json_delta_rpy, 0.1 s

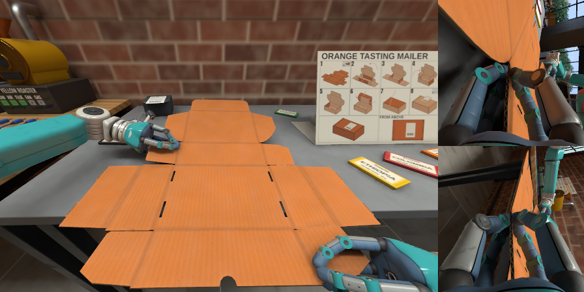R 239 -142 794, 14 97 -19, 83 -1 56, 1, tips 0 -6 122, 8 0 122, 0 9 122, -6 0 122. L 512 124 819, -4 -95 -31, 41 -30 86, 0, tips 0 5 123, 8 0 123, 0 -8 121, -6 0 123. Base. Head 0 33. Camera 166 0 1044, 84 0 -54, 0 -100 0

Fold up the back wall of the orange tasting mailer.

{"right": {"position": {"x": 3.9, "y": 0.7, "z": 6.8}, "rotation": {"roll": 0.7, "pitch": 7.9, "yaw": -0.6}, "grip": 0.00}, "left": {"position": {"x": -3.1, "y": 0.7, "z": 3.3}, "rotation": {"roll": 0.7, "pitch": -5.4, "yaw": 0.3}, "middle": {"middle_x": 0.0, "middle_y": -1.2, "middle_z": 0.7}}}
